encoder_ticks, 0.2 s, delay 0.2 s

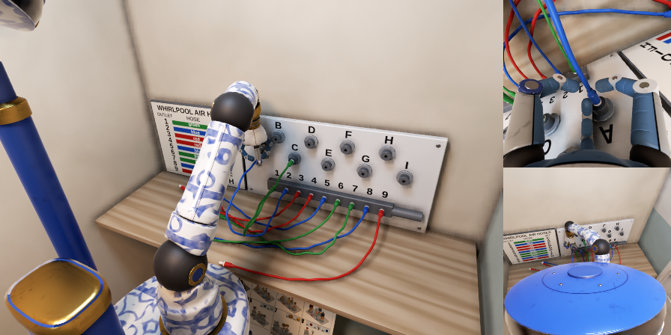R joints 10 37 36 79 -26 64 -7, 609 120 1076, 15 0 -99, 79 60 12, 28, tips 0 -21 133, 19 11 132, -20 11 133. Torso joints 581. Base. Camera -284 -413 1655, 73 46 -50, 49 -87 -7
2159,2466,2462,2941,1748,2781,1965,28,0,-21,133,19,11,132,-20,11,133,581,0,0,2048

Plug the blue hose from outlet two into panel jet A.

2153,2443,2476,2951,1757,2795,1953,25,0,-21,133,19,11,132,-17,10,133,581,0,0,2048
